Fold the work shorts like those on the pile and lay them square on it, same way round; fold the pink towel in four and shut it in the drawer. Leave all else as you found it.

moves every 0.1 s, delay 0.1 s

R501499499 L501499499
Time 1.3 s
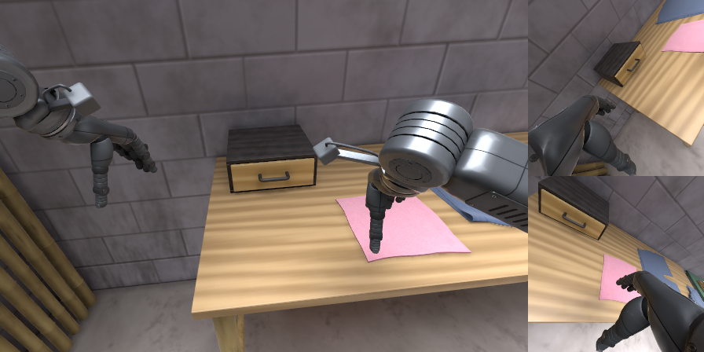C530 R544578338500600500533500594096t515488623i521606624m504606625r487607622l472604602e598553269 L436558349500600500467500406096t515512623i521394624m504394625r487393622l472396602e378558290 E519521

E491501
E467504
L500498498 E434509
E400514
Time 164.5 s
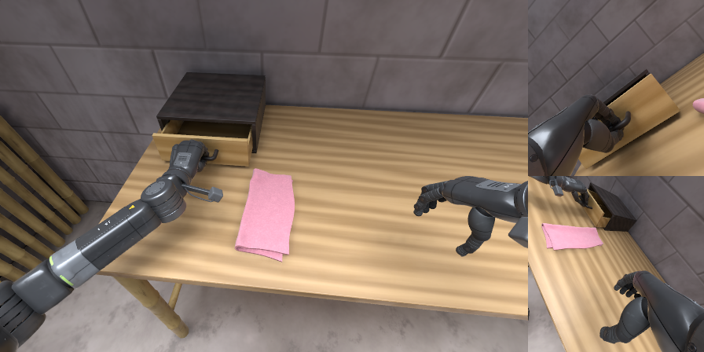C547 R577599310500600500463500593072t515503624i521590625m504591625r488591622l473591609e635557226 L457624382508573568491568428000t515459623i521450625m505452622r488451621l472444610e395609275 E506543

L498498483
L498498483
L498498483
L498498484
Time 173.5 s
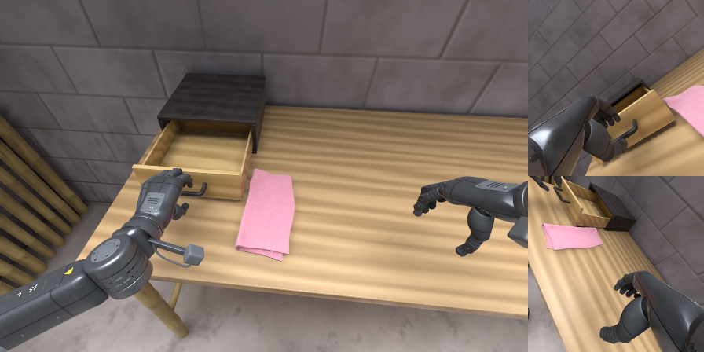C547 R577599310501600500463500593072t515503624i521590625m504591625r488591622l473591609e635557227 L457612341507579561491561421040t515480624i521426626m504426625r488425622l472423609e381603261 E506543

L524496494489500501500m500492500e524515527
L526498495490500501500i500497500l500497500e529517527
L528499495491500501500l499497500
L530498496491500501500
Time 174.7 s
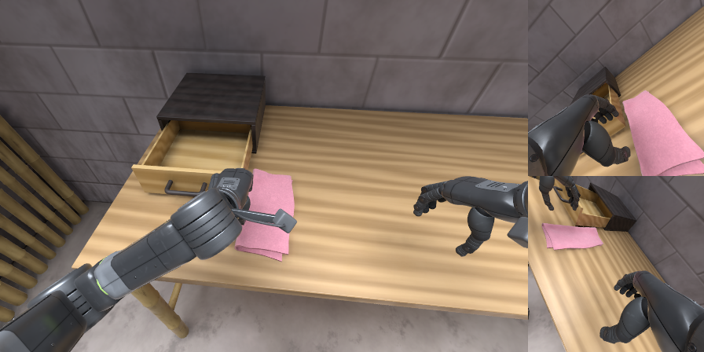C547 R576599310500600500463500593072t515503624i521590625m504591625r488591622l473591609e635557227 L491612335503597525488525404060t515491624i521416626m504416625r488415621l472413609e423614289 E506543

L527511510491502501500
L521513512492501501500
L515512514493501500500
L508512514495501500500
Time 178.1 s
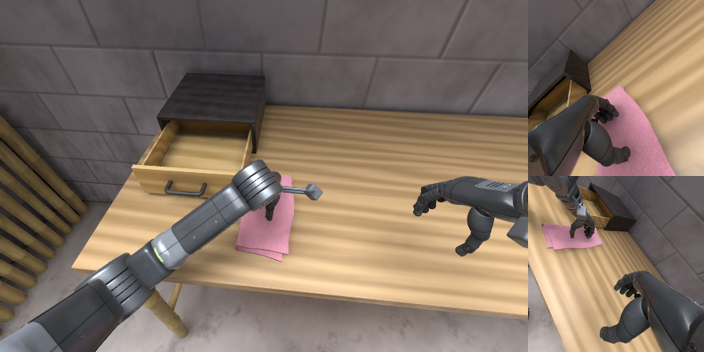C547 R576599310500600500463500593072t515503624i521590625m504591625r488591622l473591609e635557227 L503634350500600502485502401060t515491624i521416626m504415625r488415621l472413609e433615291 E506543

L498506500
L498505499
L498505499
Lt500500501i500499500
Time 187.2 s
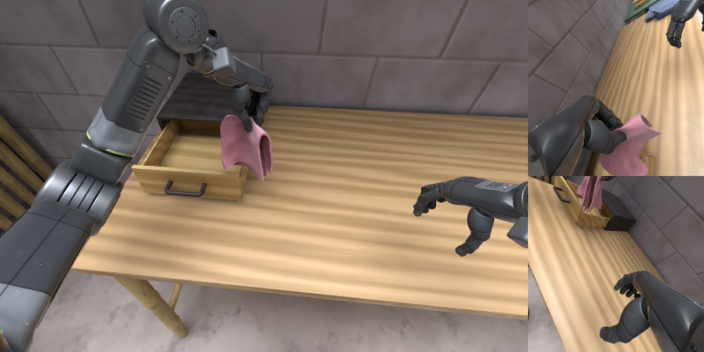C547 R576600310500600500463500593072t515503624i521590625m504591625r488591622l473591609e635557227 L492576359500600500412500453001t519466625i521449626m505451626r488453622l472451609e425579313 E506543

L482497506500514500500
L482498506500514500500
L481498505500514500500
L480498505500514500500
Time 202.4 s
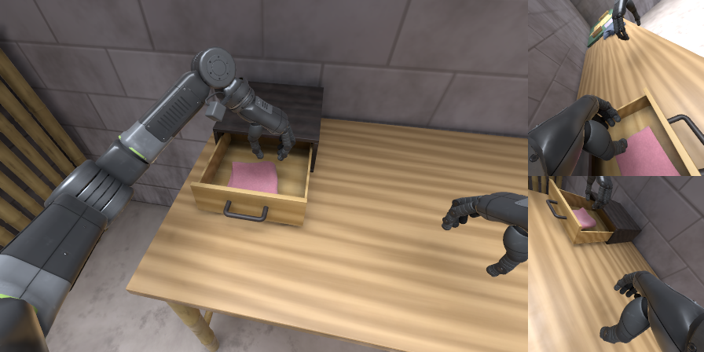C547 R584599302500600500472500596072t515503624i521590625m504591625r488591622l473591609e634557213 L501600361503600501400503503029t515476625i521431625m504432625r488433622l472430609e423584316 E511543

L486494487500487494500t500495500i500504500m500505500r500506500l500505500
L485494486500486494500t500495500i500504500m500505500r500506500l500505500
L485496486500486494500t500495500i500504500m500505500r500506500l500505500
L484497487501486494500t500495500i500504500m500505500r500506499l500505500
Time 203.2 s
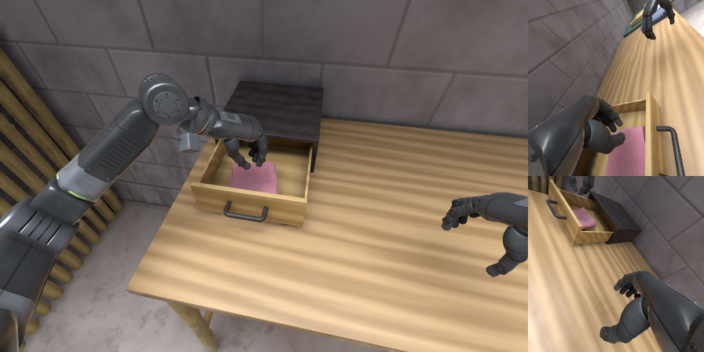C547 R584600302500600500472500596072t515503624i521590625m504591625r488591622l473591609e634557213 L490598351519598507409520465006t515464625i521441625m504445625r488448622l472443609e400592301 E511543

L482504483504484492500t500494500i500505500m500504500
L482504483505485492500i500505500
L483505484506484492500t500495498i500502499
L483505485506484492500t501482493i499509496m500505498
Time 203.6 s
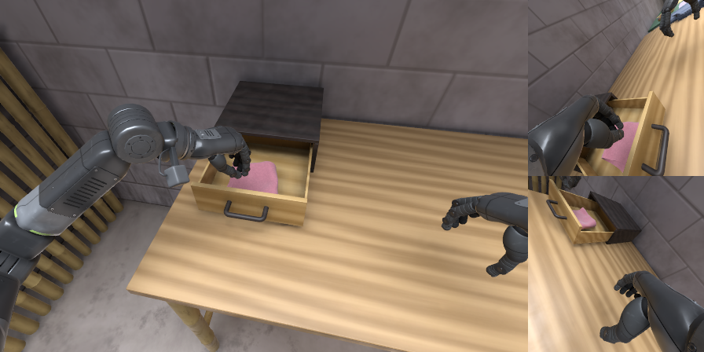C547 R584600302500600500472500596072t515503624i521590625m504591625r488591622l473591609e634557213 L483599345527594519422533447000t515459625i521447626m504449625r488449622l472447609e388595287 E511543

L484506486506485493500t504469484i498516492m501509495
L485507487506485493500t503476489i499513495m501507497
L486508488507485493500t502487494i501508497m500503498
L487508489508485493500t501497498i503504499m499501499
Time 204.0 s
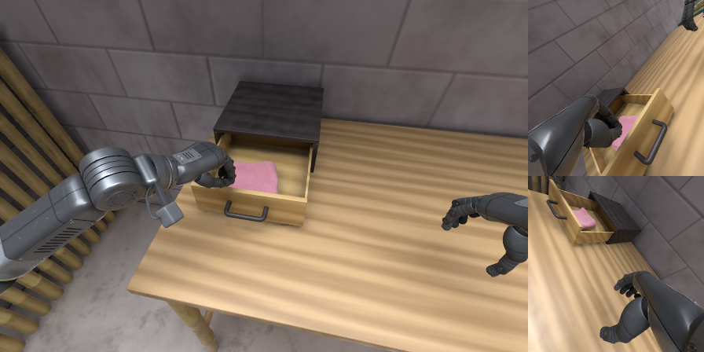C547 R584599302500600500472500596072t515503624i521590625m504591625r488591622l473591609e634557213 L477602340531589533439545435000t514454623i519446626m505450625r488449622l472447609e381598273 E511543

L487509491508485494500t500501500i500502500m499500500
L488511492508485495500
L488512493508486495500
L489514494509487495500i500502499
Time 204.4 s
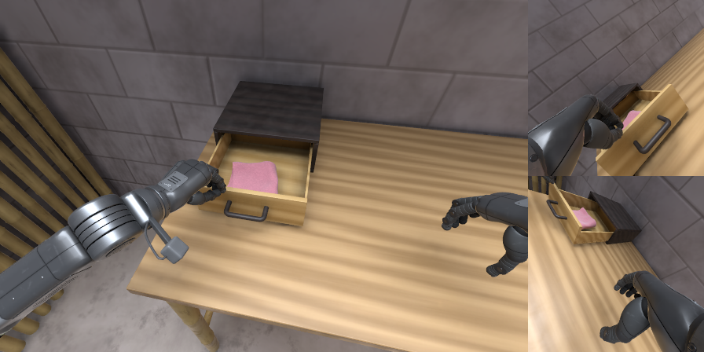C547 R584599302500600500472500596072t515503624i521590625m504591625r488591622l473591609e634557213 L472605337530582549457557430000t515456623i521446626m503450625r488449622l472447609e385610256 E511543

L490515495509487496500
L491515495508488497500m501501500
L493515496507489498500e530522459
L494515498506490499500
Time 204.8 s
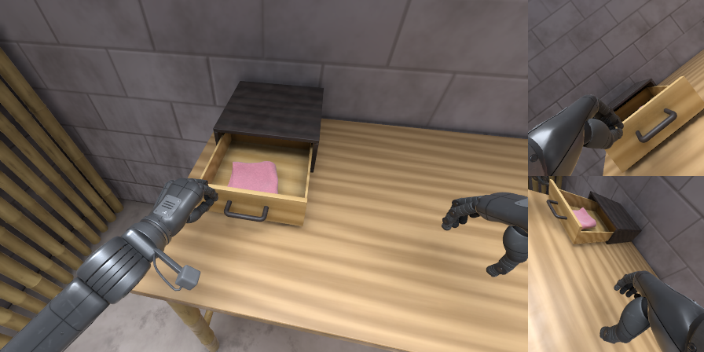C547 R584599302500600500472500596072t515503624i521590625m504591625r488591622l473591609e634557213 L468610335526574563473568432000t515456624i521446626m504450625r488449622l472447609e395620237 E511543

L496517501505491499500m500501499
L497517504505492499500
L498518507504493499500
L499518509504494499500
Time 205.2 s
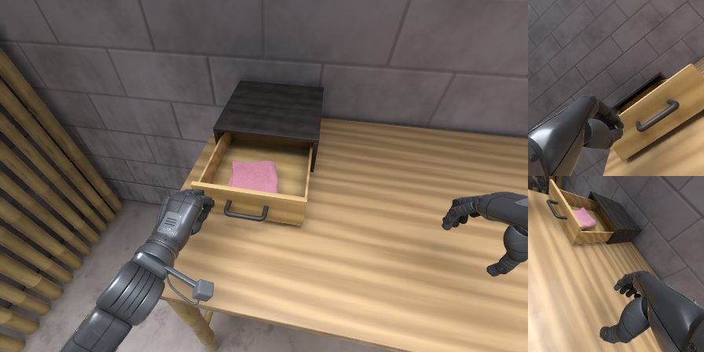C547 R584599302500600500472500596072t515503624i521590625m504591625r488591622l473591609e634557213 L466617335519568571482573434000t515456624i521446626m504450625r488449622l472447609e408626226 E511543

L500515509503496499500
Li500502499
hold
Lt500497499
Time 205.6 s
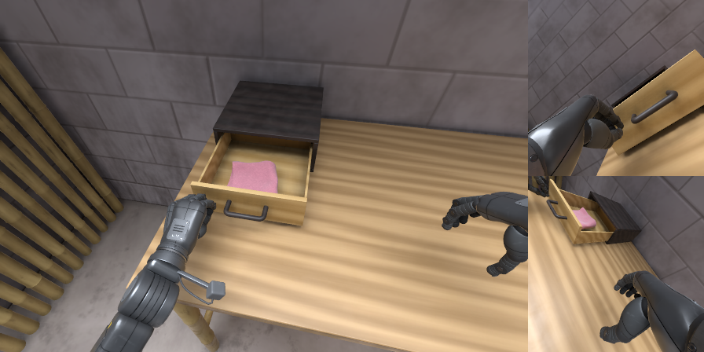C547 R584599302500600500472500596072t515503624i521590625m504591625r488591622l473591609e634557213 L466621338516566574486575436000t515456624i521446625m504450625r488449622l472447609e415628223 E511543

L499500501
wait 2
L499501502
Li499503499
hold
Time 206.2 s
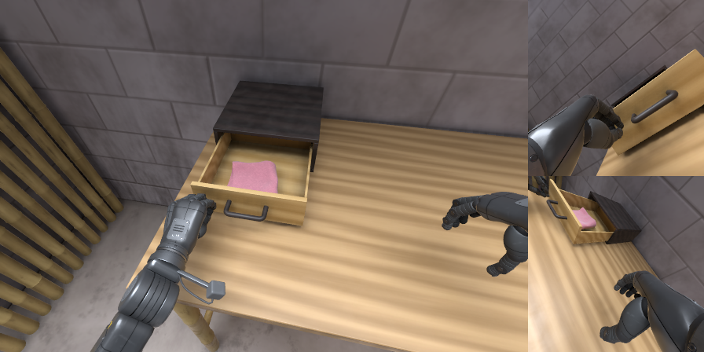C547 R584599302500600500472500596072t515503624i521590625m504591625r488591622l473591609e634557213 L466622338516566574486575436000t515456623i521446625m504450625r488449622l472447609e414628223 E511543

hold
L500500505
L501500508
L502500510
L502500511
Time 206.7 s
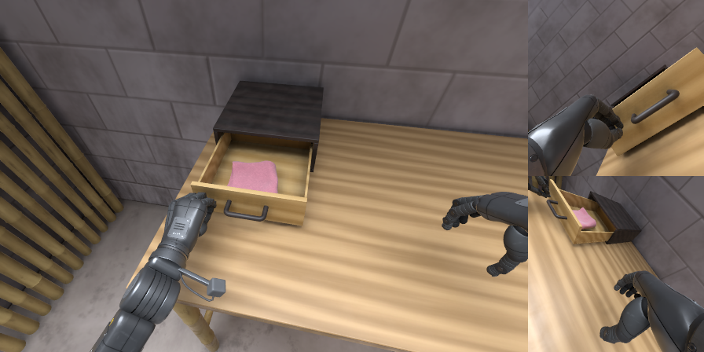C547 R584599302500600500472500596072t515503624i521590625m504591625r488591622l473591609e634557213 L467622340516566574486575436000t515456623i521446625m504450625r488449622l472447609e415629226 E511543

L501500512
L501500513
L501500513
L502500515
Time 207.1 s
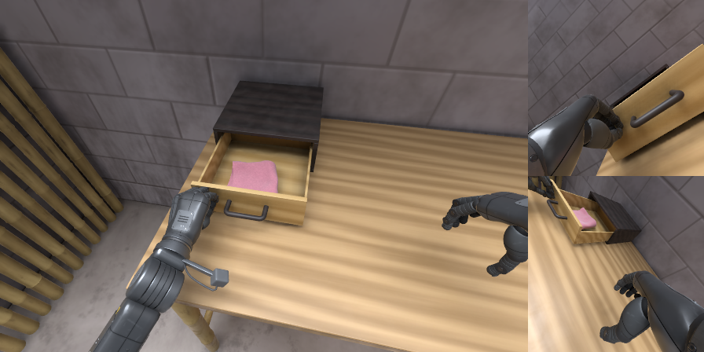C547 R584599302500600500472500596072t515503624i521590625m504591625r488591622l473591609e634557213 L468622344516566574486575436000t515456624i521446625m504451625r488449622l472447609e415630231 E511543

L502500516
L503500517
L503501518
L503501518
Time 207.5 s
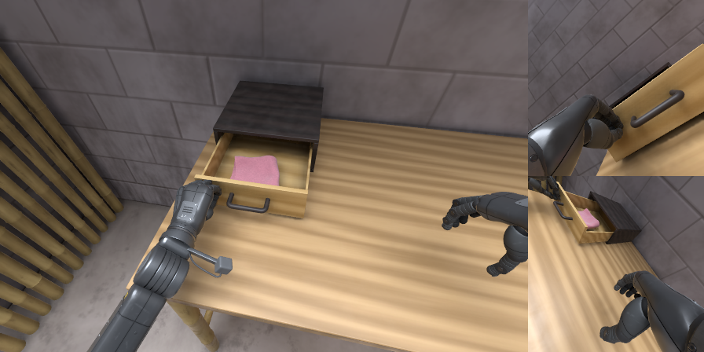C547 R584599302500600500472500596072t515503624i521590625m504591625r488591622l473591609e634557213 L469622350516566574486575436000t515456624i521447625m504451625r488449622l472447609e417631237 E511543

L503501518i500502500
L503500518
L503500519t500498499
L503500519
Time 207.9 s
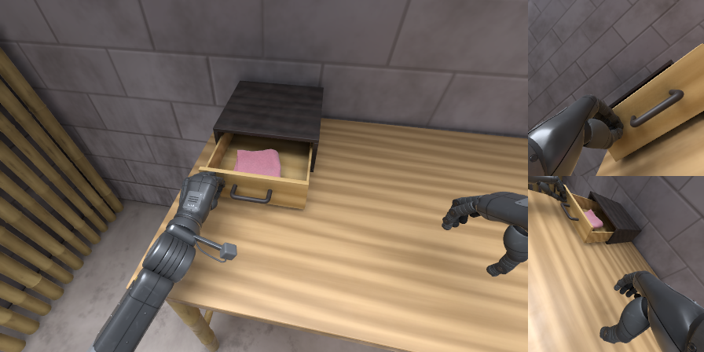C547 R584599302500600500472500596072t515503624i521590625m504591625r488591622l473591609e634557213 L470622357516566574486575436000t515457624i521447626m504451625r488449622l472447609e418632244 E511543

L503500520i500501499e502499520
L503500520e502499520
L503500519e503499519
L503500519e505500517
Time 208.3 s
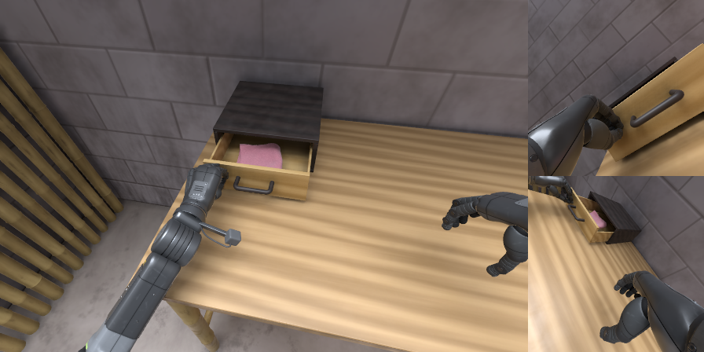C547 R584599302500600500472500596072t515503624i521590625m504591625r488591622l473591609e634557213 L472622365516566574486575436000t515457623i521447625m504451625r488449622l472447609e419632252 E511543

L503500519e505499517
L503501519e505499517
L502501518e505498516
L502501517e505498515
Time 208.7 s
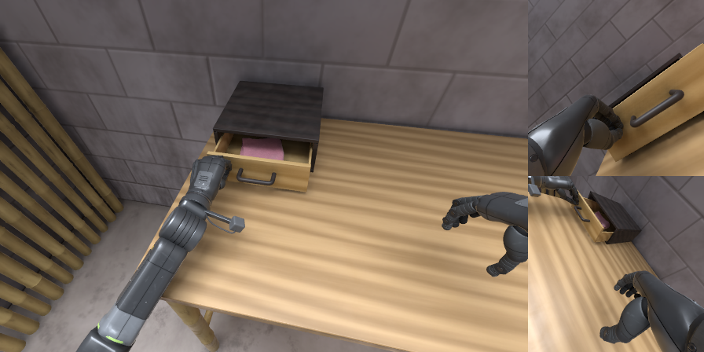C547 R584599302500600500472500596072t515503624i521590625m504591625r488591622l473591609e634557213 L473622372516566574486575436000t515457623i521447625m504451625r488449622l472447609e422632258 E511543

L502499517e505498515
L502500517e505498515
L502500516e504498514
L502500514t500497499e504497513
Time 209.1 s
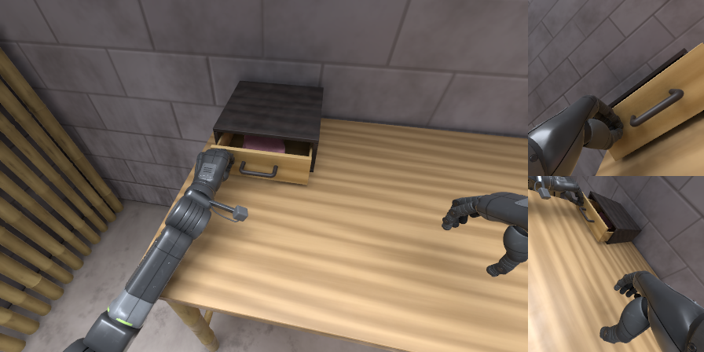C547 R584599302500600500472500596072t515503624i521590625m504591625r488591622l473591609e634557213 L475622378516566574486575436000t515457623i521447625m504451625r488449622l472447609e423631264 E511543

L502500514
L502500513
L502500512
L501500511
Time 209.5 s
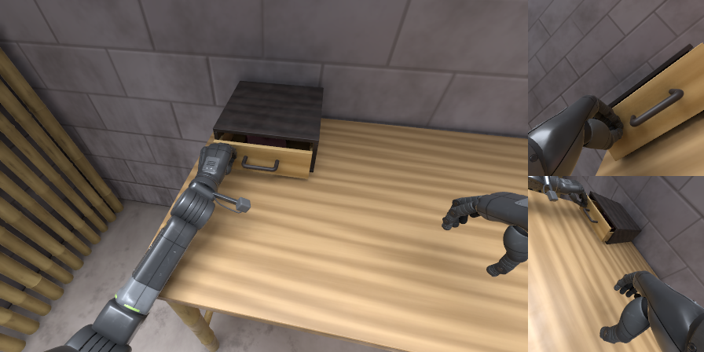C547 R584599302500600500472500596072t515503624i521590625m504591625r488591622l473591609e634557213 L476622383516566574486575436000t515457623i521447625m504451625r488449622l472447609e425630268 E511543

L501500510
L501500509
hold
hold
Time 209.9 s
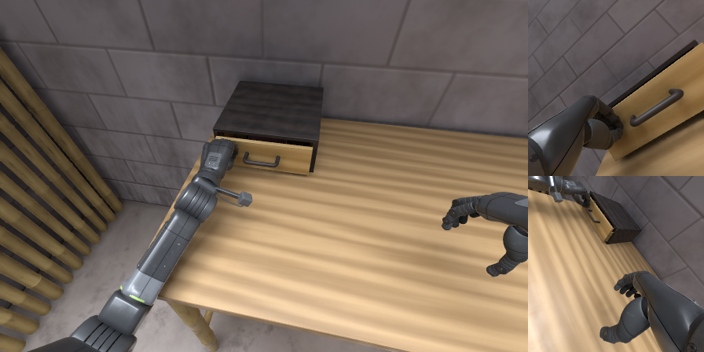C547 R584599302500600500472500596072t515503624i521590625m504591625r488591622l473591609e634557213 L477622387516566574486575436000t515457623i521446625m504451625r488449622l472447609e426629271 E511543

hold
L500500503i500503499
L500500505t501496500
L500499506
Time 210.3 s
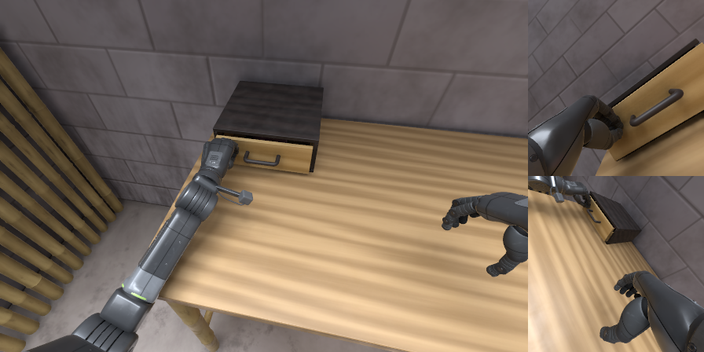C547 R584599302500600500472500596072t515503624i521590625m504591625r488591622l473591609e634557213 L477622388516566574486575436000t515457624i521447625m504451625r488449622l472447609e427629272 E511543

L500500506
L500500506
L500500506t500497498i499502499
L500499506
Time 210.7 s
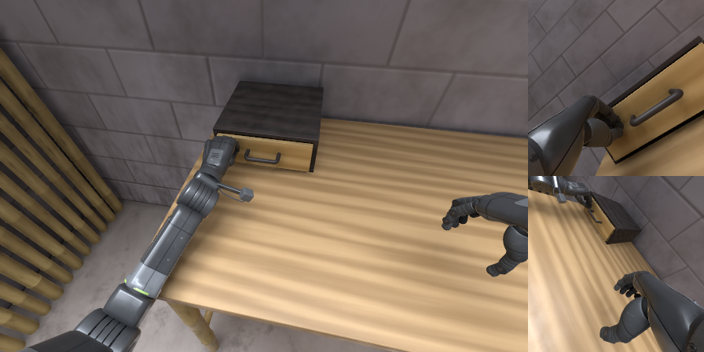C547 R584599302500600500472500596072t515503624i521590625m504591625r488591622l473591609e634557213 L477622390516566574486575436000t515457624i521447625m504452624r488449622l472447609e427629273 E511543

L500500507i500501500
Lt500497499m500498501
hold
L500501505
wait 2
L499501500
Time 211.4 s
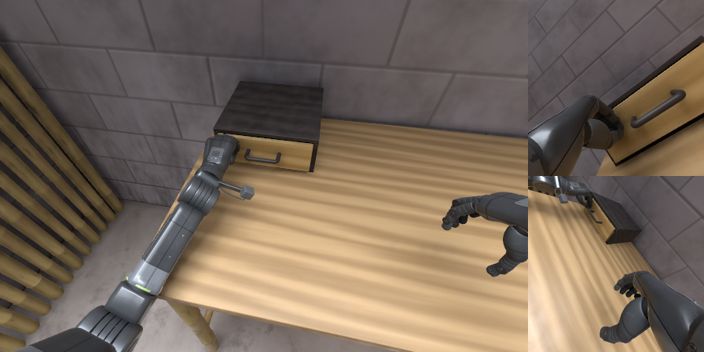C546 R584599302500600500472500596072t515503624i521590625m504591625r488591622l473591609e634557214 L478622391516566574486576436000t515459624i521450624m504454623r488449622l472447609e428628275 E511543

L498500494i500498501
L497498489t500496498
L496496485
L495495482
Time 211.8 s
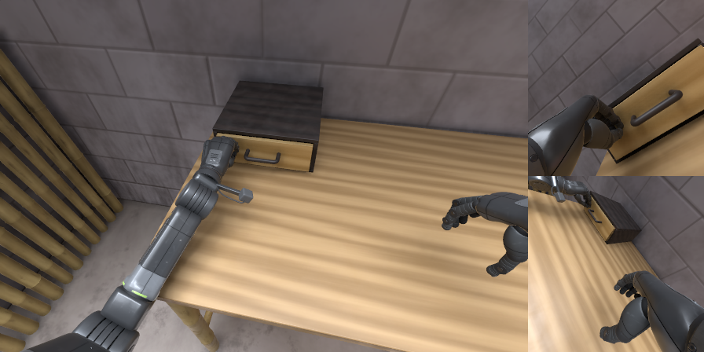C547 R584599302500600500472500596072t515503624i521590625m504591625r488591622l473591609e634557213 L476621386516566574486575436000t515457623i521446626m504451625r488449622l472447609e426629270 E511543

L495493481
L495492481499500500500
L495491483498500500500
L496494488i500502499
